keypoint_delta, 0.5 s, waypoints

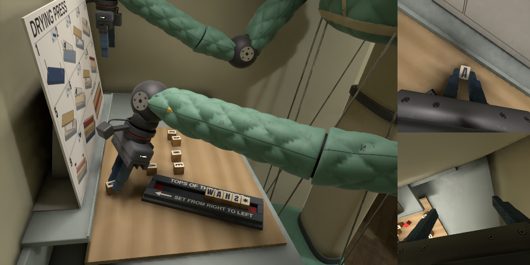R -276 272 959, 0 100 0, -9 0 100, 110. L -142 446 494, -34 92 -21, -53 0 85, 19. Camera 487, 6 51 86, 99 -11 0

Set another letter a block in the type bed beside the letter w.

R500500500500500500500500500 L510460520510500485490500515
